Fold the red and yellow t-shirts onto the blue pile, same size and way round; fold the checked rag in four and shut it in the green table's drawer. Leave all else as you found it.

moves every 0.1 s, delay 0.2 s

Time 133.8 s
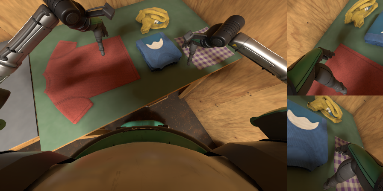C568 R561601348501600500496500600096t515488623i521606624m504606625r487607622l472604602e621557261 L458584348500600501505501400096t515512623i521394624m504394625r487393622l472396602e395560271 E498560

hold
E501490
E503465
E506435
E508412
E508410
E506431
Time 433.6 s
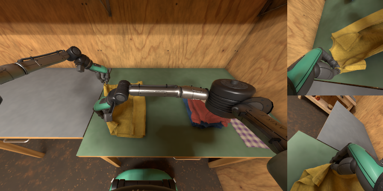C546 R456609316493600500402493517000t516541625i523550626m504548626r488547622l473549609e565555300 L440601376493600500411494454000t516461625i520448626m508449627r487453622l472451610e402538287 E500540

R509494497500500503500 L522491501500500503500
R510496497500500503500 L522491501500500503500e510490508
R510497497500500503500 L522493500500500503500
R510497498500500504500 L522495501500500503500
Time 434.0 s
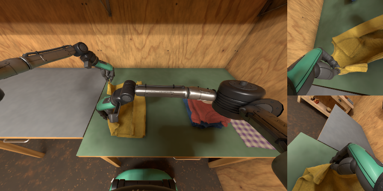C546 R459607315489599500402489517000t516541625i523550626m504548626r488547622l473549609e570555299 L448597376489599500412490454000t516461625i520448626m508449627r487453622l472451610e405535289 E500540

R509498499500500504500 L521499500500500504500
R509500499499500504500 L521501501500500504500
R509502499499500504500 L522502501500500503500
R510503500500500504500 L522505501500500503500
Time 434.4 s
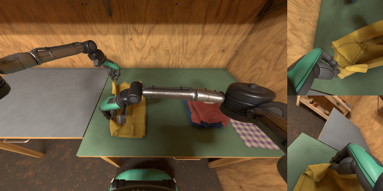C546 R463606314484599500403484517000t516541625i523550626m504548626r488547622l473549609e576556298 L457595377484599500412486454000t516461625i520448626m508449627r487453622l472451610e409532292 E500540

R510503500500500504500 L521506500500500504500
R510504499500500504500 L521508500500500504500e516498508
R510504499500500505500 L521508500501500503500e515496507
R509504500500500505500 L521509500501500503500
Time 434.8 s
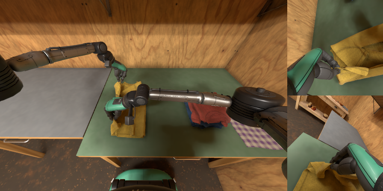C546 R467607314478598500404479517000t516541625i523550626m504548626r488547622l473549609e582558295 L466598377479598500413481454000t516461625i520448626m508449627r487453622l472451610e415532295 E500540

R509505500500500504500 L520508501500500503500
R508505500500500504500 L519510500500500504500
R508505500500500504500e510501495 L518510500500500503500
R507506501500500504500 L517512500500500503500
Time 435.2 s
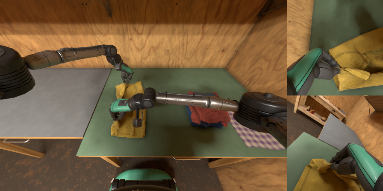C546 R470609314472596500405472517000t516541625i523550626m504548626r488546622l473549609e587560292 L474601377475597500414477454000t516461625i520448626m508449627r487453622l472451610e422531298 E500540

R507507501500500504500 L516513500500500503500
R507509502500500504500 L516514500501500503500
R507509502500500504500 L515514501501500503500
R506509502500500503500 L514515501500500503500
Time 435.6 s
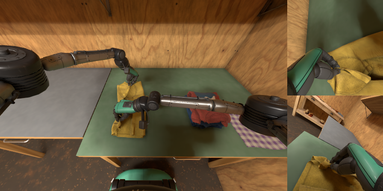C546 R473612314467594500407467517000t516541625i523550626m505548626r488546622l473549609e591561290 L481606377470595500415473454000t516461625i520448626m508449627r487453622l472451610e429533301 E500540

R505509502500500503500 L512515500
R503507501500500503500 L510512500500500502500
R502505501 L507509500
R501503500 L504505500
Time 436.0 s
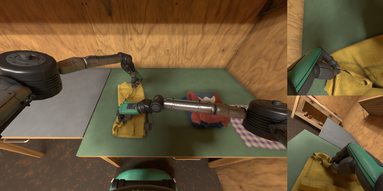C546 R475615315462593500409463516000t516541625i523550626m505548626r488546622l473549609e593563288 L486613378467594500416470454000t516461625i520448626m508449627r487453622l472451610e436536302 E500540

R501501500
hold
hold
hold
R502500500t503532484i496482492r500501500 L502500499t503466484m497512493
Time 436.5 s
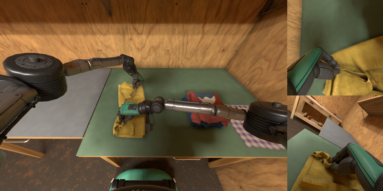C546 R476616315461592500409462517000t516541625i523550626m505548626r488546622l473549609e594564287 L488615378466594500416470454000t516461625i520448626m508449627r487453622l472451610e438538302 E500540

R504500500t502522490i497490496m500497497r499506500l499505501 L504500499t501477489i500509496m497506496r500494501l499495500
R506500499t500501497i498505499m499511500r499517502l498512501 L507501499t500498497i501496499m498493498r499487501l499487501
R508500498t500487500i499513500m500515500r500517500l499519501 L508501499t499514499i501488499m501484499r500478502l500481500
R510500498t500484500i499516500m500517500r501511499l500517500 L510501498t499517500i500485500r500486499l501486500
R511500498t500484500i500515499m500512499r501507498l501509499 L511501498t499516501i500488500m500487500r501491499l501494499
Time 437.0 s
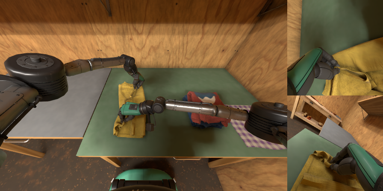C546 R477617315461592500409462517000t515540624i522552626m504551626r487553622l472554610e595564286 L489615378466594500416470454000t516458624i521445626m504449626r487448622l471446610e439538302 E500540

R510500498t500494500i500507500m500506500r500505500l501504499 L512501498t500506501i500495500m500494500l501496499
R510499498m500502500l501501499 L510500497m500498500e508497501
R510499499i500499500 L508499497i500501500l500497500
R509498498t500501500 L507497498
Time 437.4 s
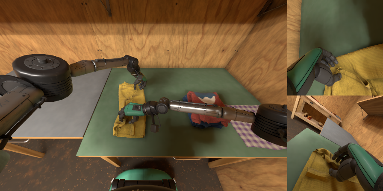C546 R481617315461592500409462517029t515525624i521569625m504568625r488567621l472570610e599564284 L494615377466594500416470454028t515475624i521431625m504432625r487432622l472432609e442539303 E500540

R508496498 L506495498
R507493498 L504491498
R507491499 L503488498
R506490498e506492499 L502487498
